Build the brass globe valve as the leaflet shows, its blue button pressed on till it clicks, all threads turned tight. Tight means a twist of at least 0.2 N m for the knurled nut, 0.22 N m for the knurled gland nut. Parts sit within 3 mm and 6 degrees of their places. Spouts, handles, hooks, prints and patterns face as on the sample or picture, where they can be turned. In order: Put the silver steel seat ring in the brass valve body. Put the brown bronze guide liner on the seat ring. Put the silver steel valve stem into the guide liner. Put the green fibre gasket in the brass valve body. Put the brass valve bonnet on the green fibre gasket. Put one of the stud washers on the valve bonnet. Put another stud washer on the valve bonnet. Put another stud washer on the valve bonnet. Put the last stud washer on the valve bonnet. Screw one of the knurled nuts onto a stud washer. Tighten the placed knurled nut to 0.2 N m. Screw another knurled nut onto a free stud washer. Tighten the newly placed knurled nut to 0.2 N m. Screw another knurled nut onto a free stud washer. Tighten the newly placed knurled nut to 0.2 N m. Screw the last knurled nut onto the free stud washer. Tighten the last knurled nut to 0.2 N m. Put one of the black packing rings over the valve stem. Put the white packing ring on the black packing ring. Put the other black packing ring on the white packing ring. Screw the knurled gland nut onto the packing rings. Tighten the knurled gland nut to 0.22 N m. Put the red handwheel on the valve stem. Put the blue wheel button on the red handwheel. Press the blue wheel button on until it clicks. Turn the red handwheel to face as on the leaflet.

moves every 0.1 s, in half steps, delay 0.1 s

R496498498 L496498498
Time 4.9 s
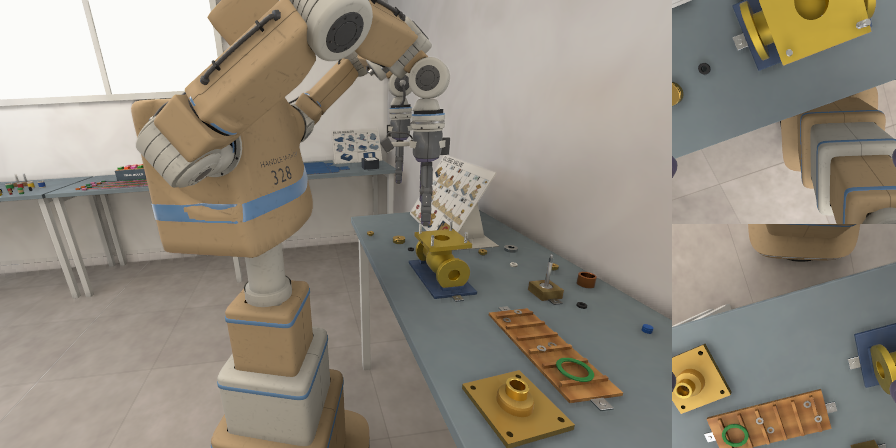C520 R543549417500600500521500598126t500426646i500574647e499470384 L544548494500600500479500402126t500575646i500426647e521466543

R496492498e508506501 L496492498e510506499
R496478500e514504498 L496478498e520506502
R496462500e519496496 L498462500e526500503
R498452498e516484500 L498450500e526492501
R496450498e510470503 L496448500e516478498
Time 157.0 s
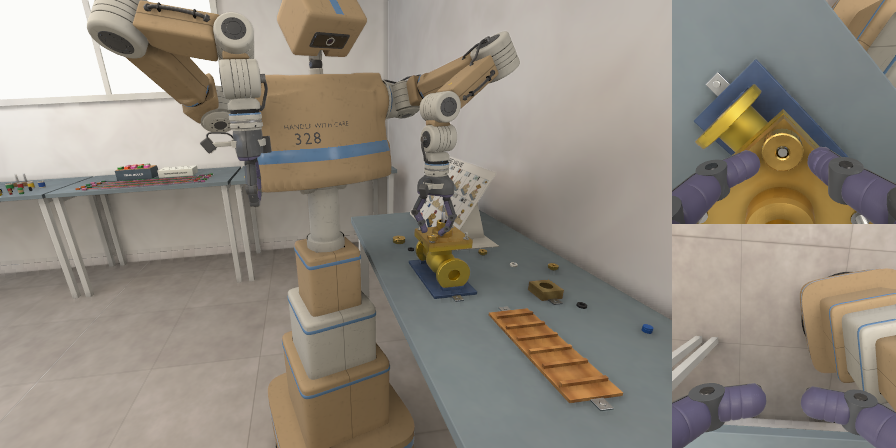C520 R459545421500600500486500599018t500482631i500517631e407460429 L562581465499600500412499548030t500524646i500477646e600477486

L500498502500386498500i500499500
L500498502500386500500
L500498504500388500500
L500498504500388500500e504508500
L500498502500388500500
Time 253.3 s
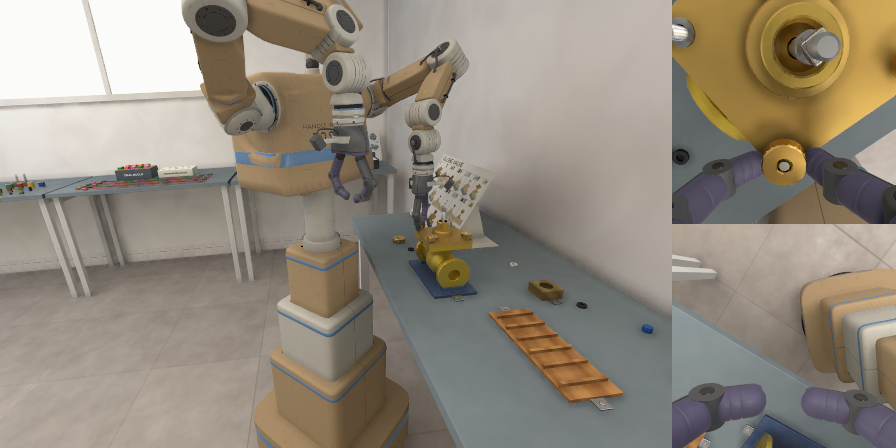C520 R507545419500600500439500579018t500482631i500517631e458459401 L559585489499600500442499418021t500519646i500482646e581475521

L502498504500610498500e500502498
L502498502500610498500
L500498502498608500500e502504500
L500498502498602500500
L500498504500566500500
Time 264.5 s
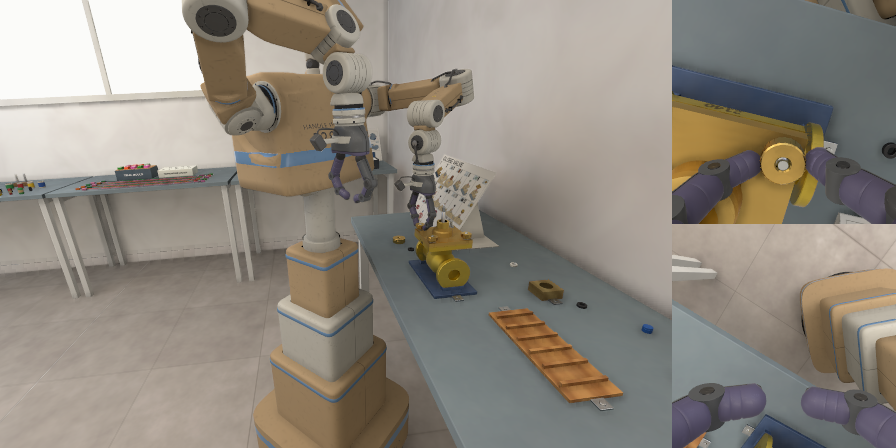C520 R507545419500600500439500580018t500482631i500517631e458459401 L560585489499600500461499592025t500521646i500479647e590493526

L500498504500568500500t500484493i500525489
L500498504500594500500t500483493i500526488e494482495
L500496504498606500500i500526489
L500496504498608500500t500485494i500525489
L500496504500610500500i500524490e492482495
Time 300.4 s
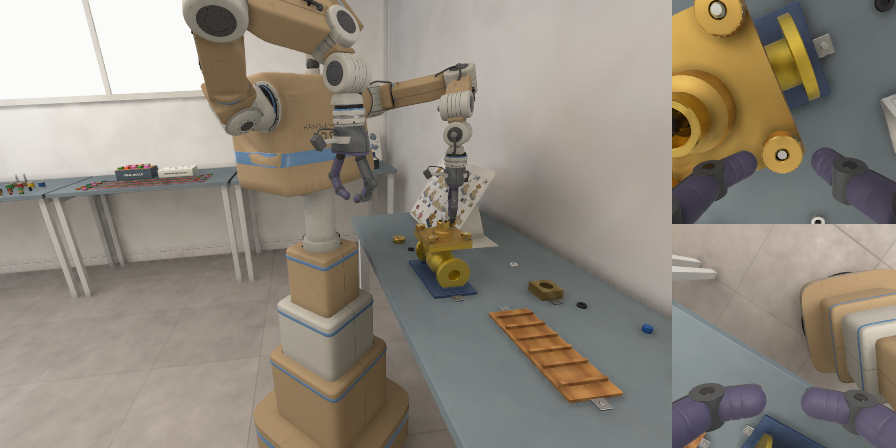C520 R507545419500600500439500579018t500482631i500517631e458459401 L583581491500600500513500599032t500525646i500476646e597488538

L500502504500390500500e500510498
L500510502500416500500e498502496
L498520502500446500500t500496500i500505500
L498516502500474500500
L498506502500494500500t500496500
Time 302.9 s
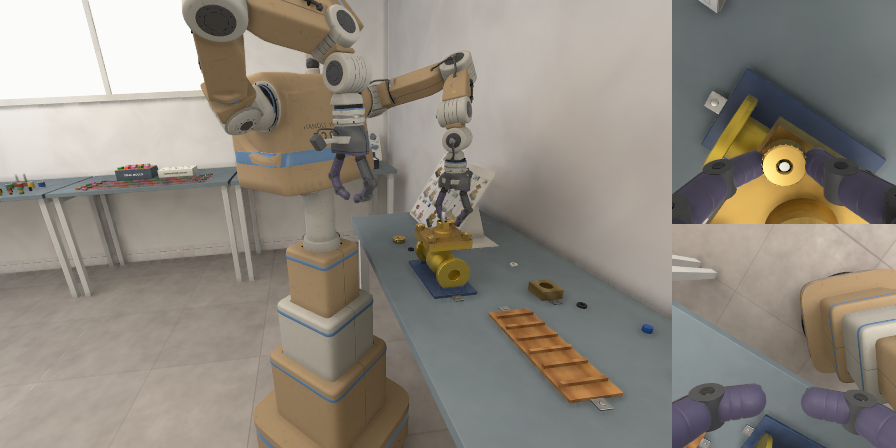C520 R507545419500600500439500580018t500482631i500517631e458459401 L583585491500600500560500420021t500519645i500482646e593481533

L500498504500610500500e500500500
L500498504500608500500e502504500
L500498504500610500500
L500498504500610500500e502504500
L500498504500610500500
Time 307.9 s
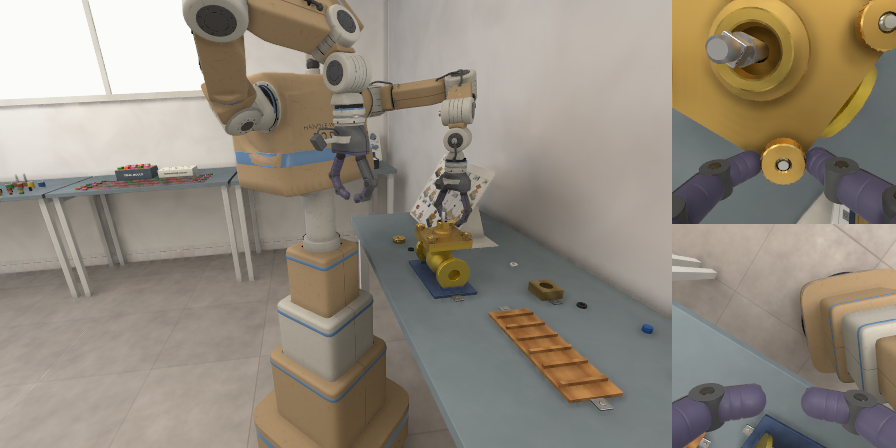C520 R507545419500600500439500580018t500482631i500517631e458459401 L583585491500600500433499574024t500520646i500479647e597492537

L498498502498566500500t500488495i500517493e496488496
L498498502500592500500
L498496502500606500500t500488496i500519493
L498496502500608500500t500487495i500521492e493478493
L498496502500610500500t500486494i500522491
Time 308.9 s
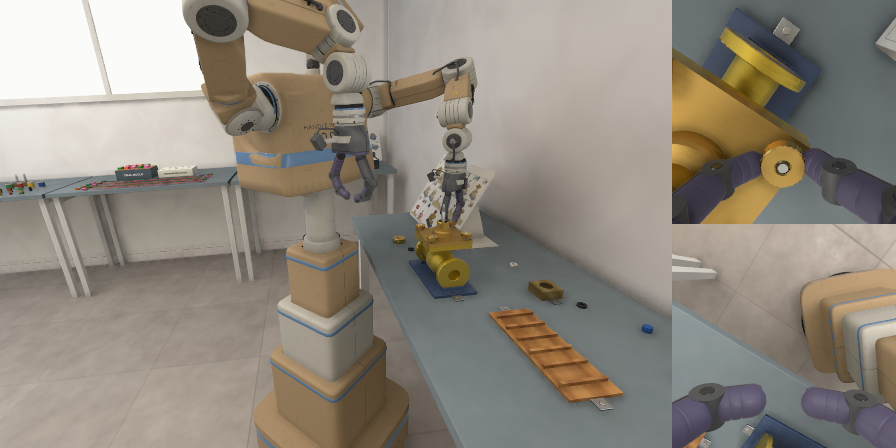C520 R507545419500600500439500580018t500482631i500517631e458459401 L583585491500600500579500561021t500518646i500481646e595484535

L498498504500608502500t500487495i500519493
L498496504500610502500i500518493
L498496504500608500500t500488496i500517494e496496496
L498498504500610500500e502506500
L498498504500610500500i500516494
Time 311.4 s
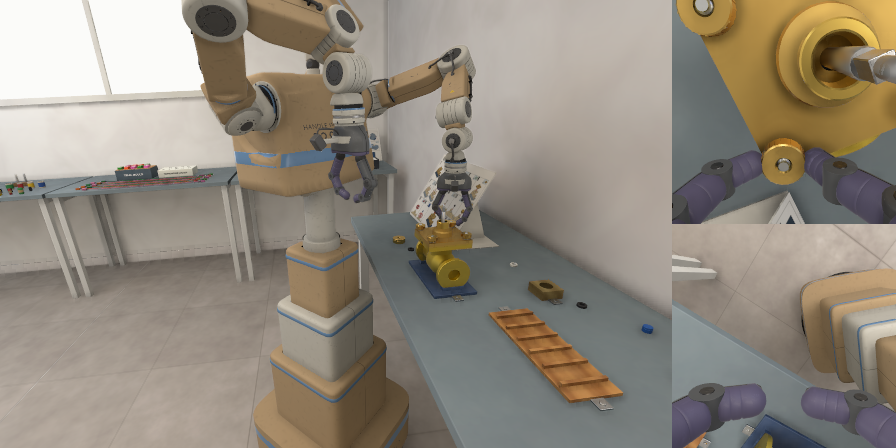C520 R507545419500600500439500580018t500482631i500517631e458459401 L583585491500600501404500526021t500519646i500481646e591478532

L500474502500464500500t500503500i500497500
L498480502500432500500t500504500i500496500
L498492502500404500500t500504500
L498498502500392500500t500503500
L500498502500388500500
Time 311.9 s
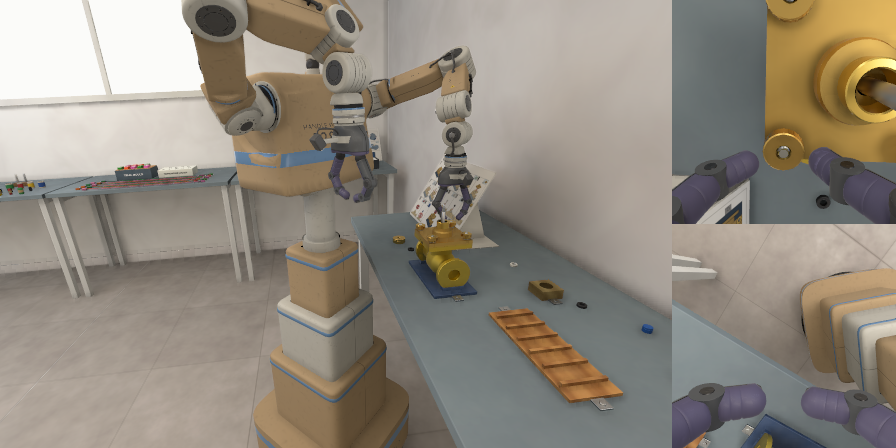C520 R507545419500600500439500580018t500482631i500517631e458459401 L583581491500600500404500471030t500524646i500477647e593478534

L500498502500388500500
L498498504500386500500
L498498504500388500500
L498498502500390500500
L498498502500390500500e502514498
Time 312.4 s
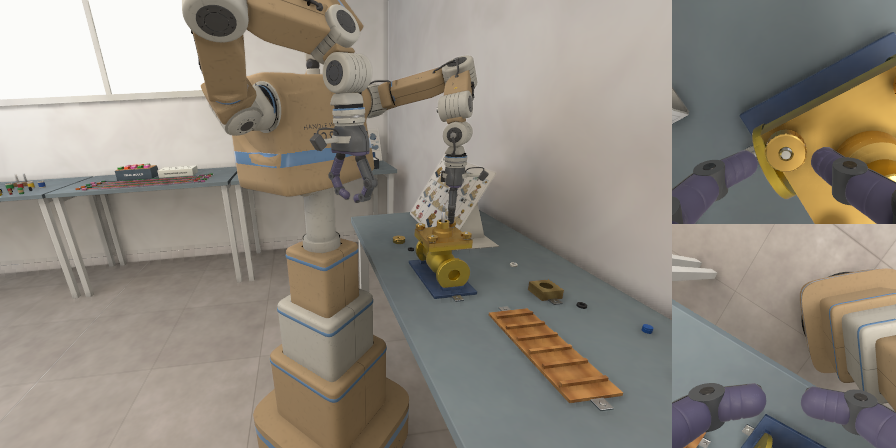C520 R507545419500600500439500580018t500482631i500517631e458459401 L583581491500600500475500403032t500525646i500476647e596484537

L498498502500388500500
L500498502500388500500
L500498502502388500500
L498498502502388500500e500516496
L498498504500386500500e498498498
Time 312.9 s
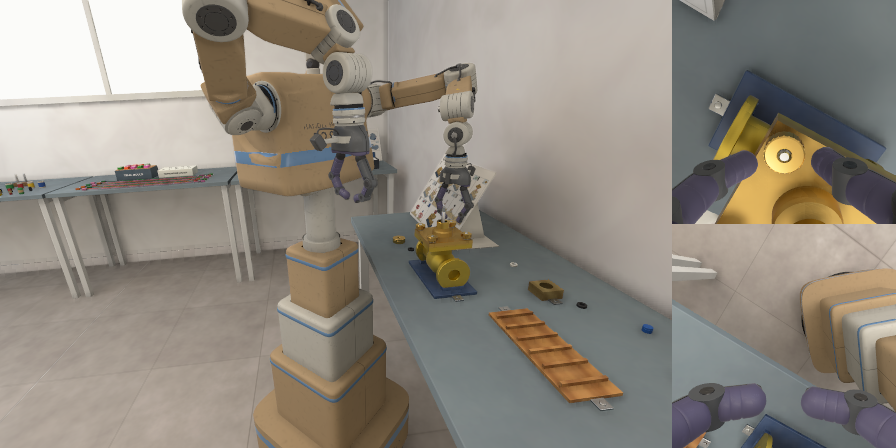C520 R507545419500600500439500580018t500482631i500517631e458459401 L583581491499600500562500421032t500525646i500476647e597488538

L498498504500388498500
L498496502500388500500e498504496
L500498502500388500500e498504496
L500498502500390500500e498498498
L498498502500388500500e496496496
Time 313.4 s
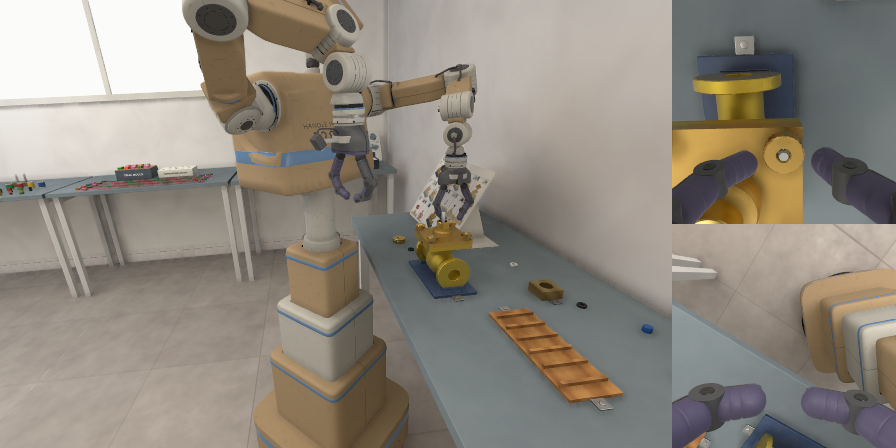C520 R507545419500600500439500580018t500482631i500517631e458459401 L583581491500600500598500522032t500525646i500476647e597488538

L498496502500388500500
L498496504500388500500e500500500
L500498504500388500500e498496498
L500498502500390500500
L498500502500392500500e498504496
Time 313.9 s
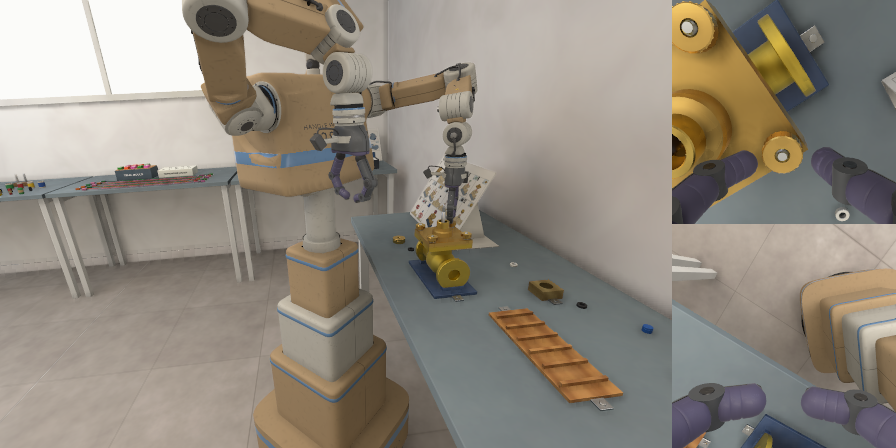C520 R507545419500600500439500580018t500482631i500517631e458459401 L583581491500600500531500595032t500525646i500476647e597488538

L498512504500418500500
L500520502500446500500t500495500i500505500
L500516502500474500500
L498508502500494500500t500495500i500505500
L498500504500516500500i500504499e496494496
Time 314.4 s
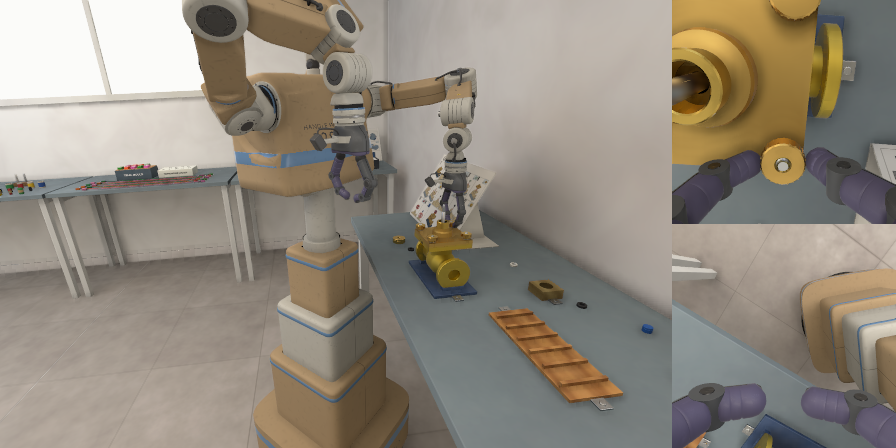C520 R507545419500600500439500580018t500482631i500517631e458459401 L583585491500600500478500598025t500521646i500479647e597491537

L498498504500536500500t500492497i500513495
L498498504500566500500t500486494i500522491
L498498502500592500500t500488495i500521492
L498496502498604500500t500488495e495480493
L498496504498608502500t500488496
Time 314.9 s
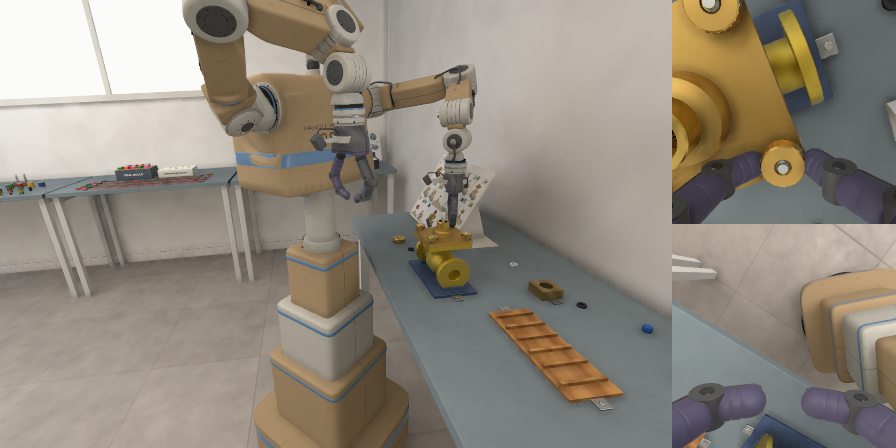C520 R507545419500600500439500580018t500482631i500517631e457460401 L583585491500600500531500595020t500518645i500481646e596489536

L498496504500606500500i500519493
L498496504500606500500t500489496
L498496504500606500500i500518493e489482489
L500498504500606500500t500490496i500517494
L500498504500608500500i500515494
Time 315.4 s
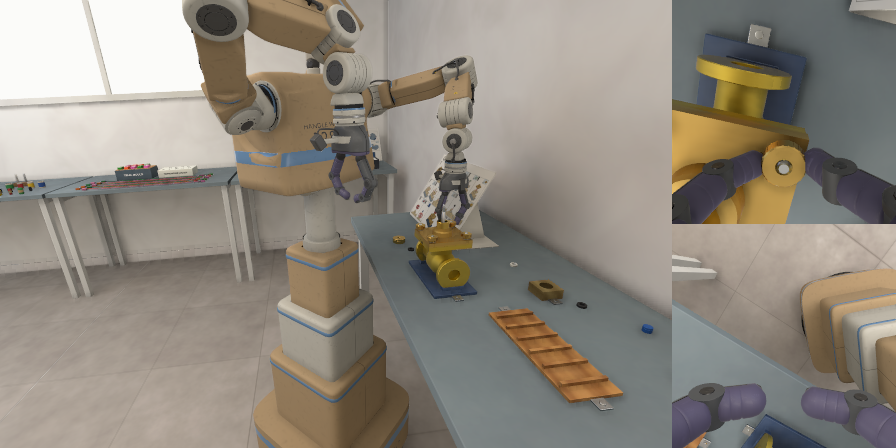C520 R507545419500600500439500580018t500482631i500517631e458459401 L583585491500600500596500528020t500519646i500482646e595484535

L498496504500608500500i500515495
L500498504500606500500t500490497e496496496
L500498504500606500500
L500496504500606500500e500502500
L500496504500606500500
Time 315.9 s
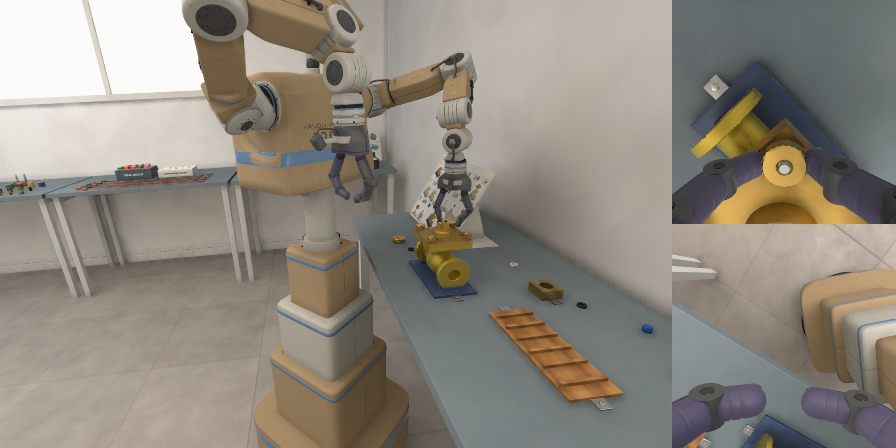C520 R507545419500600500439500580018t500482631i500517631e458459401 L583585491500600500577500436021t500519646i500482646e593481533

L500498504498606500500t500491497i500512496e502502502
L500498504498606500500t500492497i500511496
L500498504500608500500t500493497i500510496e502506500
L500498504500608500500i500509497
L500498504500604500500t500493498e500504498
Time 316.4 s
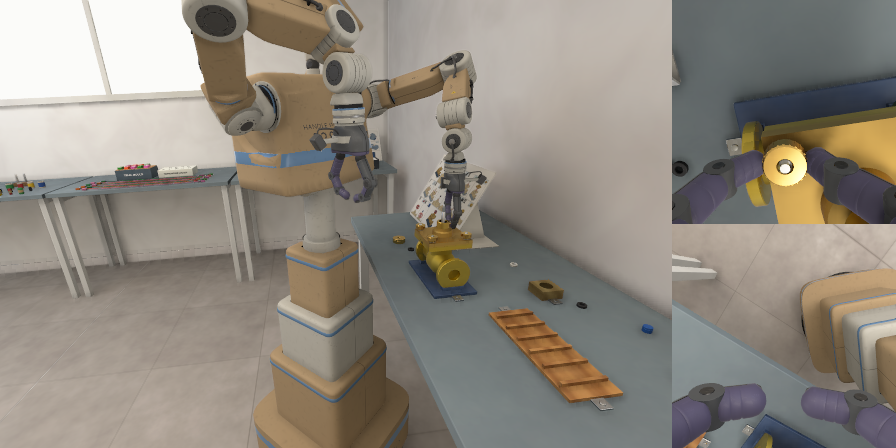C520 R507545419500600500439500580018t500482631i500517631e458459401 L583585491500600500489500401021t500520646i500482646e593481533

L498496502500604500500t500491497i500511496
L498498502500608500500t500489496i500513495e498502496
L500498502500606500500e502506500
L500498504500604500500t500491497i500512496
L500496504500608500500e502506500
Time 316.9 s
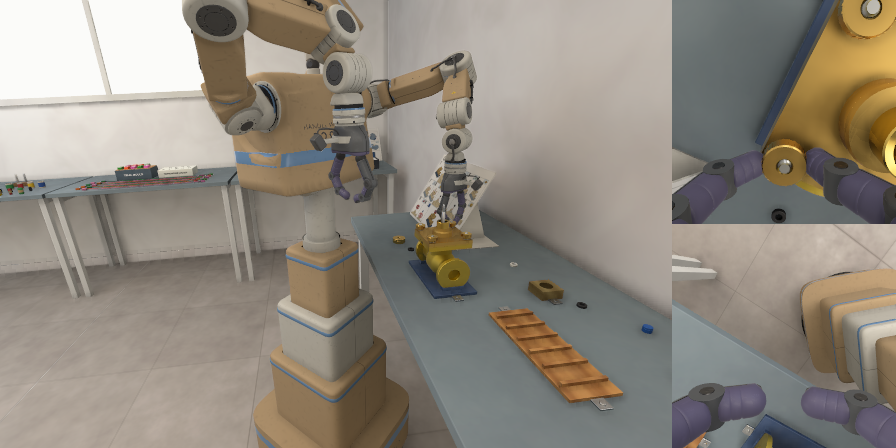C520 R507545419500600500439500579018t500482631i500517631e458459401 L583585491500600500412500452021t500519645i500482646e593481533

L498496504500606502500
L498498504500598502500
L500498504498566500500
hold
L498496504500504500500
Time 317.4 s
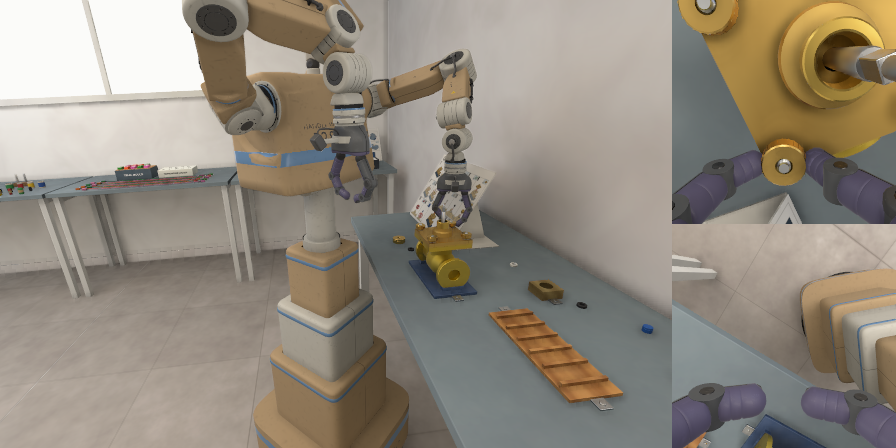C520 R507545419500600500439500580018t500482631i500517631e458459401 L583585491500600500404500526021t500519646i500481646e593480533

hold
Lt500494498i500509497
L500494504t500498499i500503499
L500488504500496500500t500501500i500499500
L500480502500484500500t500503500i500497500
L498474502500466500500t500504500i500496500
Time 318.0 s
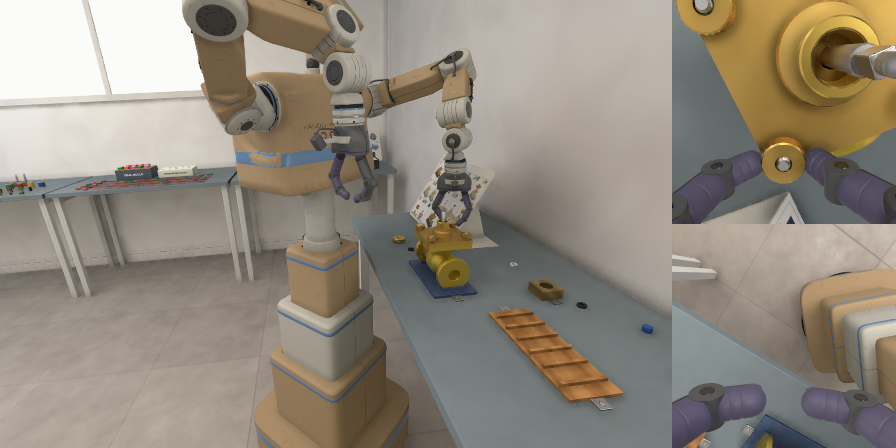C520 R507545419500600500439500580018t500482631i500517631e458459401 L583585492500600500403500526023t500520646i500480647e592479533

L498482502500438500500
L500494502500414500500
L500498502500404500500t500501500
L500498502500400500500i500499500
L498498504500400500500
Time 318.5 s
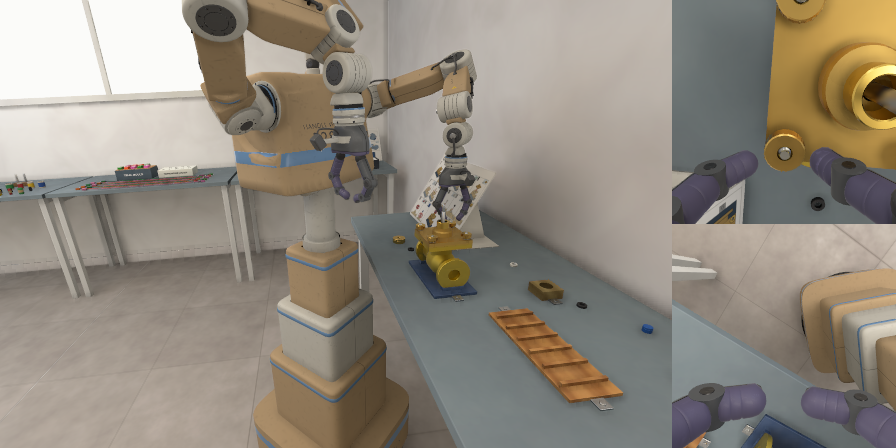C520 R507545419500600500439500580018t500482631i500517631e458459401 L583582491500600500406500467031t500524646i500476647e594481535

L498498504500400500500e504510502
L498498502500402500500
L500496502500402498500
L500498502500402498500
L498498502500402500500
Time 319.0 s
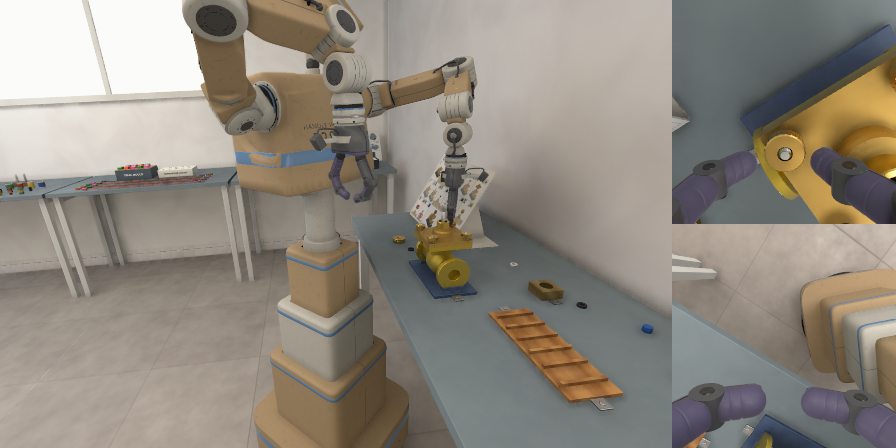C520 R507545419500600500439500579018t500482631i500517631e458459401 L583581491500600500468500405032t500524646i500476647e596484537

L498498502500402500500
L498500504500406500500
L500510502500426500500
L500520502500450500500t500495501i500507500
L498518502500476500500t500498500i500504499
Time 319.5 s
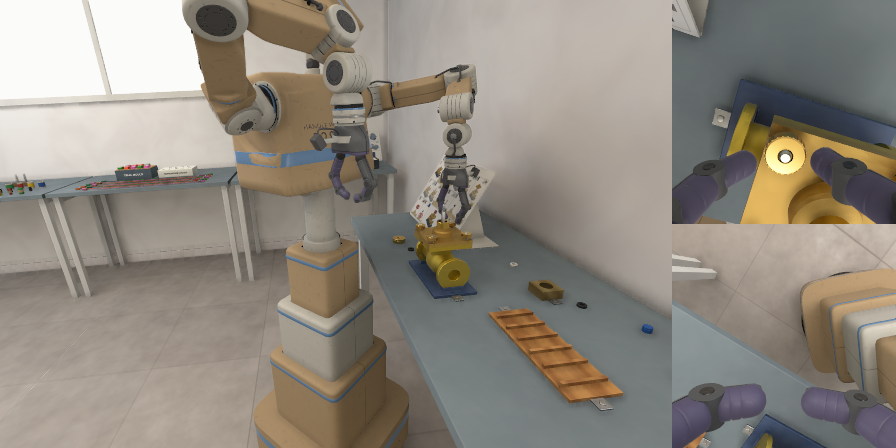C520 R507545419500600500439500580018t500482631i500517631e458459401 L583583491500600500549500413032t500524646i500476647e597490538

L498508504500494500500t500490497i500517495
L498500504500516500500t500499500i500505500
L498498502500534500500t500492498i500510497
L498498502500548500500t500482493i500524489
L500498502500558500500t500473487i500536480
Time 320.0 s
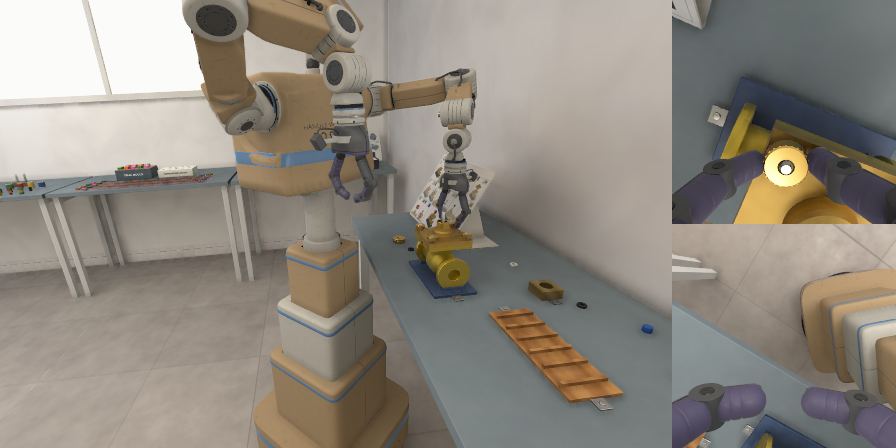C520 R507545419500600500439500580018t500482631i500517631e458459401 L583585491500600500552500414023t500521646i500481647e597491537

L498498502500562500500i500535480
L498496502500564500500t500474487i500536480e495484493
L498496504500562500500t500474488
L498496504498558500500
L498496504498556500500
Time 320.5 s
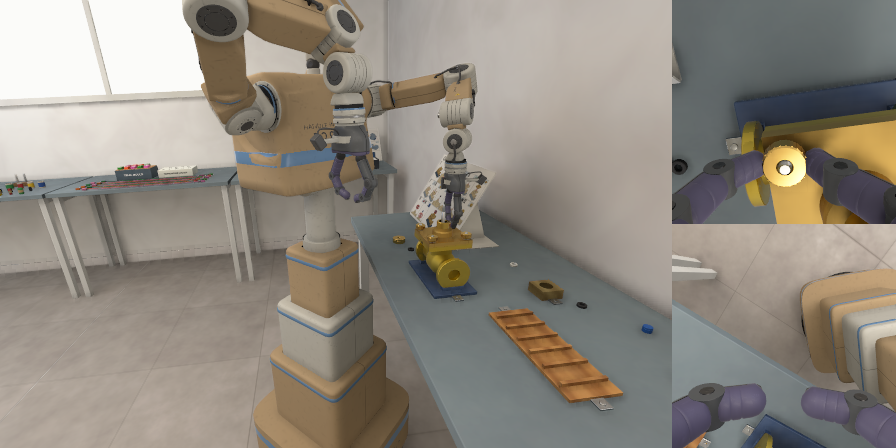C520 R507545419500600500439500580018t500482631i500517631e458459401 L583585491500600501495501400020t500519645i500483646e596488536

L498496504500558500500
L498496504500558500500
L498496504500554500500
L498498504500534500500
hold
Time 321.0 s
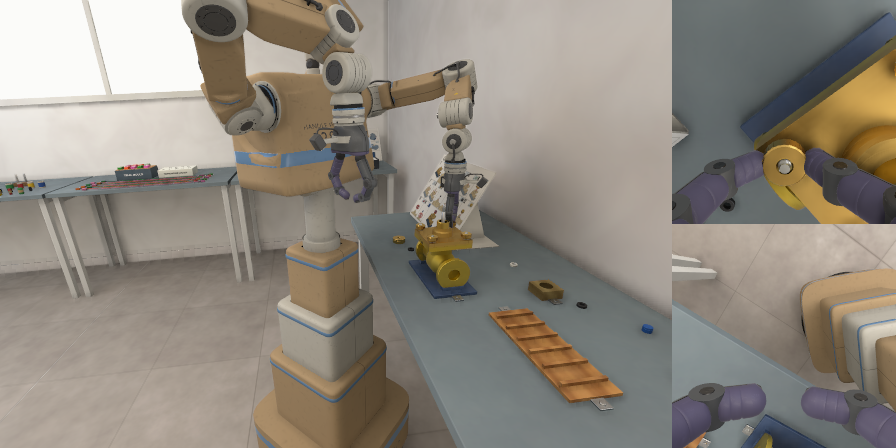C520 R507545419500600500439500580018t500482631i500517631e458459401 L583585491500600500451500413019t500519645i500483646e595486535

hold
L500496502500516500500
L500496502500530500500
L500498502500524500500
hold
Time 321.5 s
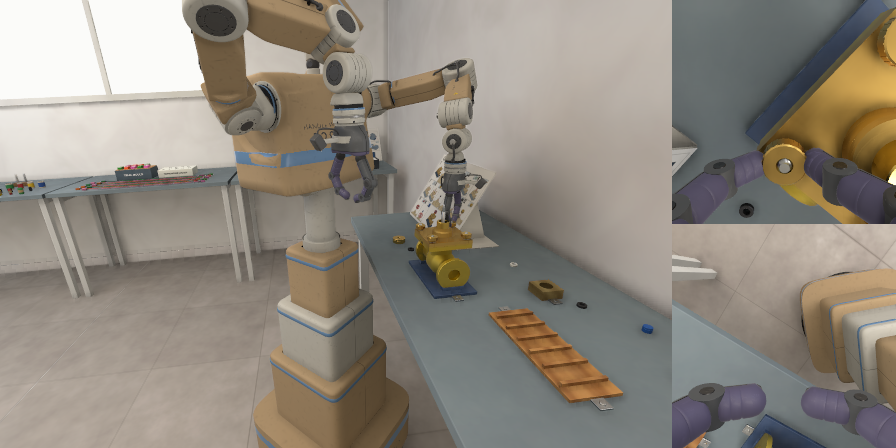C520 R507545419500600500439500580018t500482631i500517631e458459401 L583585491500600501437500423019t500519645i500483646e595486535

hold
L500496504498506500500
L500496504498508500500
L500498504500508500500
L500498504500508500500t500481492i500528487
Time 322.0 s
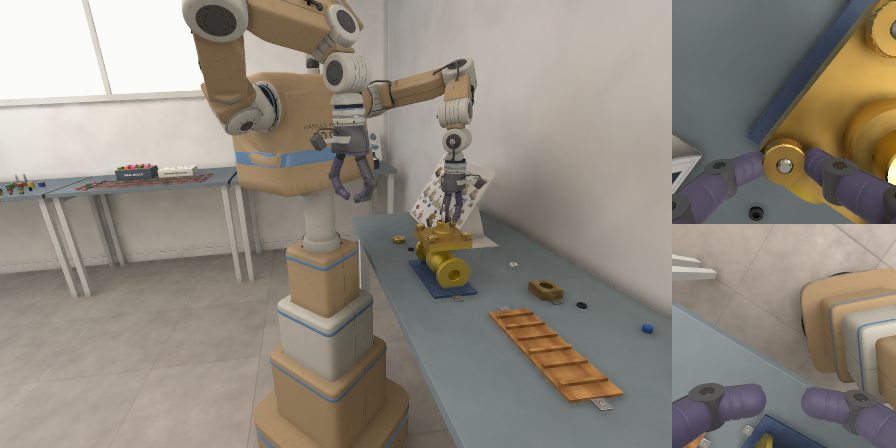C520 R507545419500600500439500580018t500482631i500517631e458459401 L583585491500600500430500429019t500519645i500483646e595485535

Lt500493498i500510497
Lt500501500i500499500
Lt500502500i500498500
L498498502
hold
hold
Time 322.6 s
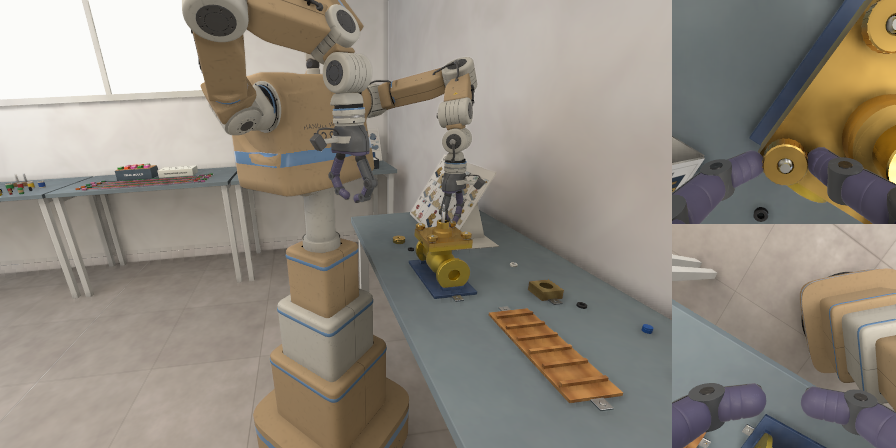C520 R507545419500600500439500580018t500482631i500517631e458459401 L583585491500600500427500431025t500522646i500480646e595485535

hold
L500482502
L500466502
L498444504e493460507
L498430504i500499500
L498422502t500501500i500498500
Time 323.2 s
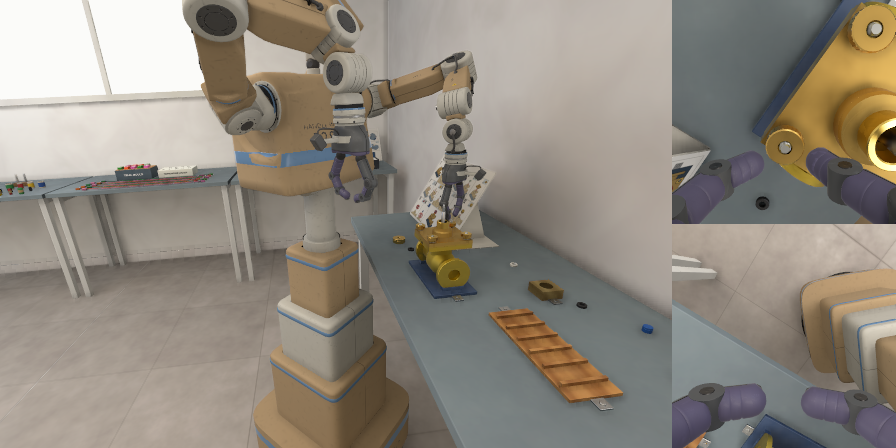C520 R507545419500600500439500580018t500482631i500517631e458459401 L583577491500600500427500431025t500522645i500480646e595480536

L498428502
L500446502
L500464502
L500482502
hold
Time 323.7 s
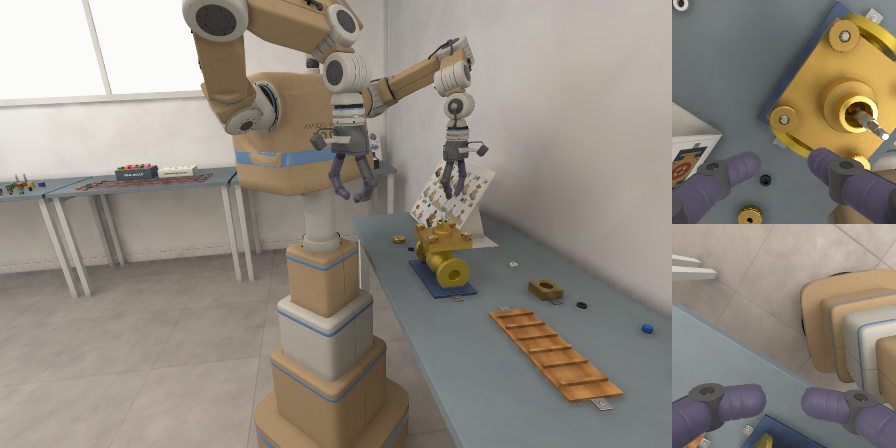C520 R507545419500600500439500580018t500482631i500517631e458459401 L583563491500600500427500431027t500522646i500478646e593470540

hold
L498498504
Lt500501501i500499501
Lt500508503i500492503
Lt500520505i500476505
Lt500540502i500462502
Lt500542498i500459498
Li500470495
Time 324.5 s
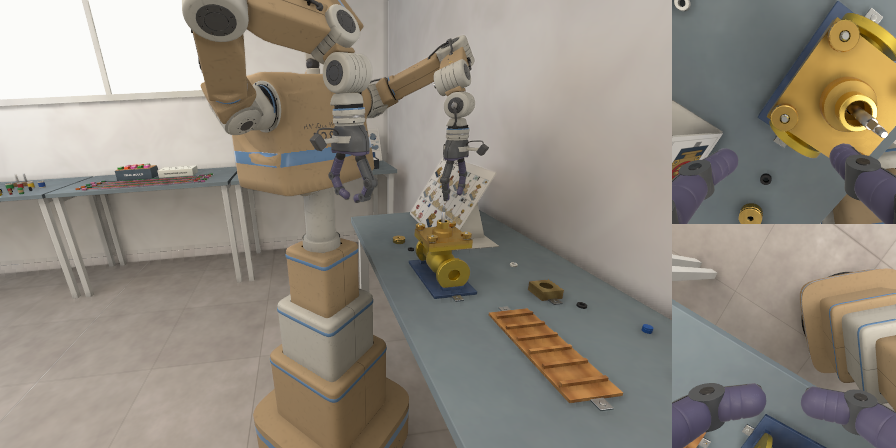C520 R507545419500600500439500580018t500482631i500517631e458459401 L583563491500600500427500431071t500545651i500456651e593470540

Lt500514496
Li500493498
hold
L498496502t500495500i500506500
L498484504t500487500i500512500
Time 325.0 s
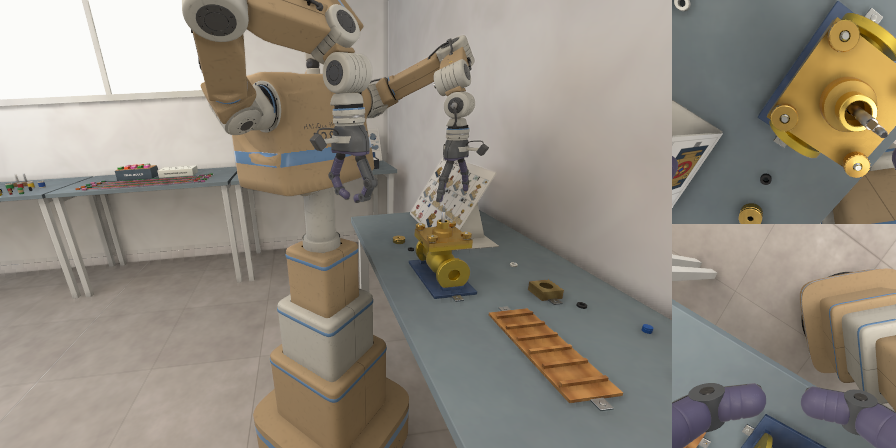C520 R507545419500600500439500580018t500482631i500517631e458459401 L583563491500600500427500431126t500575646i500426647e593470540

L495478509t500488500i500511500
L488494521t500490499i500510499
L480522532500498500500t500494500i500511500
L473550547t500495500i500511500
L467568561500496500500t500495500i500512500
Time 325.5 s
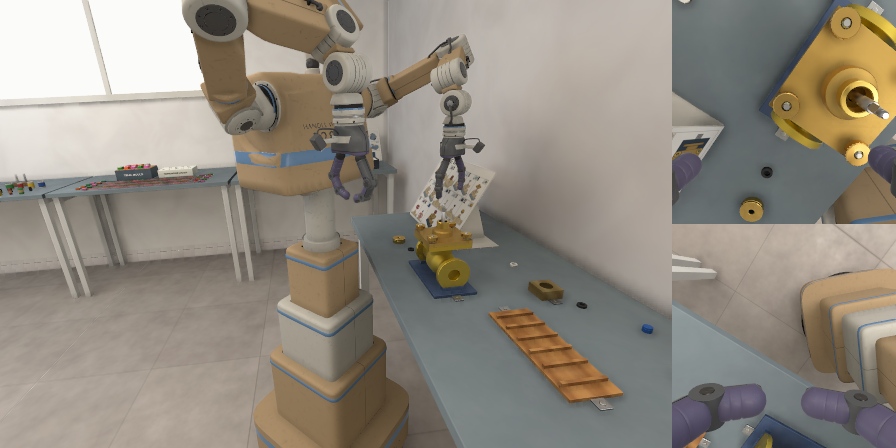C520 R507545419500600500439500579018t500482631i500517631e458459401 L581563495500600500428500431099t500559646i500443647e593469543

L464576566500496500500t500494500i500511498
L460582570500496502500t500493500i500511493e519552508
L460582570500496502500t500492500i500512487
L460580568500496500500t500492498i500512486
L460580568500496500500t500492495i500511491
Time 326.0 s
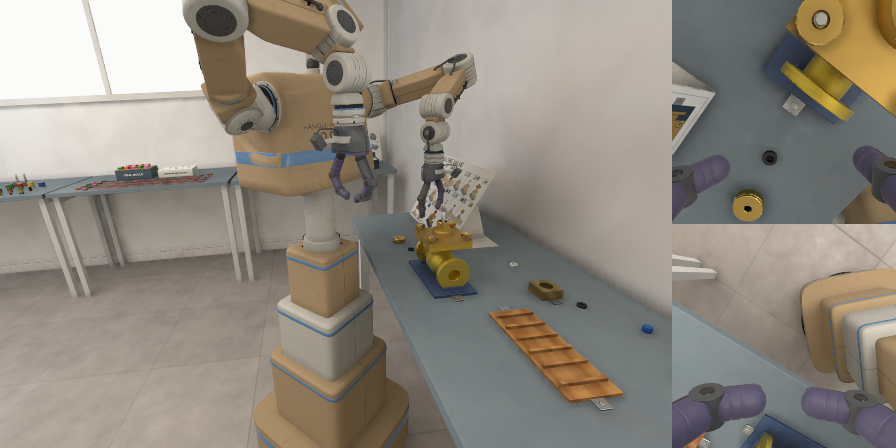C520 R507545419500600500439500580018t500482631i500517631e458459401 L571583511500600500430500428070t500549646i500462640e599482546

L462580566500496500500t500492492i500510496e513588508
L467578559t500490489i500502499e508596517
L472576549500498500500t500489488i500504499e503598525
L482562532500496500500t500491492e501582528
L492540513t500493497
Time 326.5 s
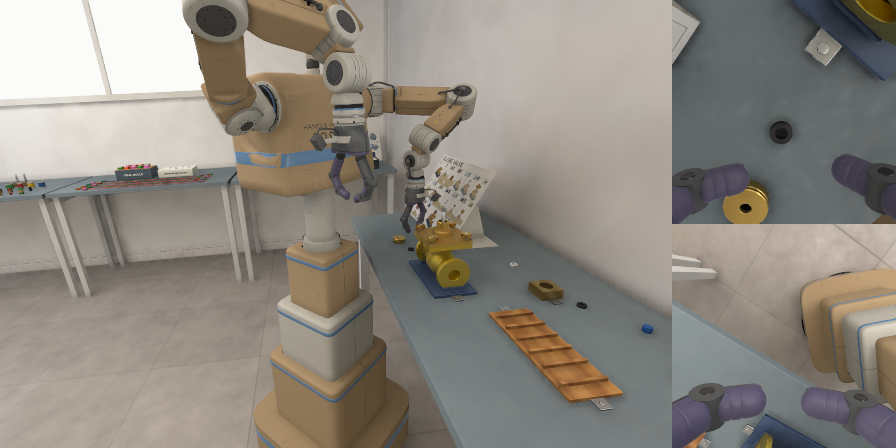C520 R507545419500600500439500580018t500482631i500517631e458459401 L563603526500600500432500427045t500535636i500473631e602506549

L498520504t500495499
Lt500505504i500504499
L498498500t500498500i500501500
hold
L498498502i500498501
